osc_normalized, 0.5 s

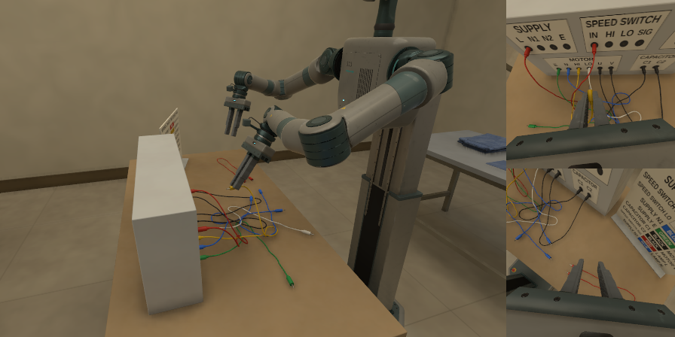R 492 -419 245, 30 17 -94, 49 -87 0, 34. L 593 40 203, 57 10 -81, 15 -99 -1, 11. Base. Camera 826 902 646, -30 -87 -40, -95 32 1

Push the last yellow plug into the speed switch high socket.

[-0.001, -0.002, 0.000, 0.000, 0.000, 0.000, 0.46, 0.544, -0.164, -0.012, -0.010, 0.009, -0.137, 1.00, 0.000, 0.000, 0.000]
